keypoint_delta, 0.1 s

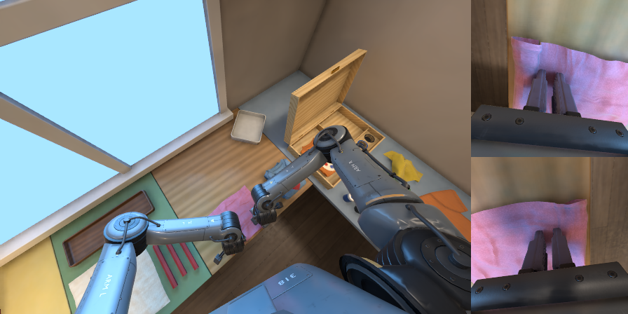R 111 833 39, 0 100 0, 61 0 -79, 14. L -10 833 -54, 0 100 0, -61 0 79, 14. Base. Head -25 67. Camera 846, 0 92 40, 100 0 0

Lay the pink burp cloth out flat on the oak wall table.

R510502488497500503503500496 L509501488498500502504500495 B500500500
